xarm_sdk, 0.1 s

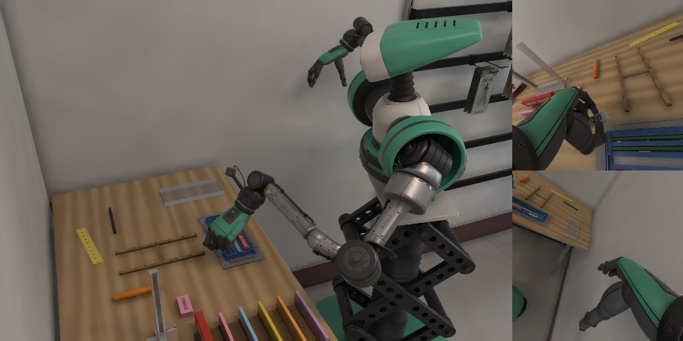R 174 -410 318, 0 0 -100, 100 0 0, 96, tips 15 -12 123, 21 106 124, 4 106 125, -13 107 122, -28 104 102. L 545 168 59, 12 -14 -98, -77 -64 0, 7, tips 18 -31 107, 18 -62 108, 7 -44 64, -10 -41 58, -22 -42 52. Base. Camera 484 1213 901, -3 -87 -50, -100 3 1
right.set_servo_cartesian([174.3, -409.6, 317.9, -180.0, 0.0, 90.0])
right.set_gripper_position(850)
right.move_thumb(15.0, -12.1, 123.1)
right.move_index(21.1, 105.7, 124.2)
right.move_middle(4.0, 106.3, 125.3)
right.move_ring(-12.5, 106.7, 121.6)
right.move_little(-28.1, 104.4, 102.2)
left.set_servo_cartesian([545.0, 167.7, 59.1, -179.9, -10.5, -50.0])
left.set_gripper_position(63)
left.move_thumb(17.9, -30.8, 106.6)
left.move_index(18.0, -61.5, 108.4)
left.move_middle(6.7, -44.4, 64.2)
left.move_ring(-9.9, -41.4, 57.9)
left.move_little(-21.9, -41.6, 52.1)
base.move(0.0, 0.0, 0.0)

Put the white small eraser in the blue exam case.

right.set_servo_cartesian([174.3, -409.7, 317.9, -180.0, 0.0, 90.0])
right.move_thumb(14.9, -12.0, 123.1)
left.set_servo_cartesian([532.5, 105.3, 57.7, -180.4, -10.4, -55.5])
left.set_gripper_position(0)
left.move_thumb(17.7, -33.7, 104.6)
left.move_index(18.9, -56.0, 105.9)
left.move_middle(6.7, -44.4, 64.1)
left.move_ring(-10.0, -40.8, 58.6)
left.move_little(-21.5, -41.6, 52.0)
base.move(0.1, 0.0, 0.0)
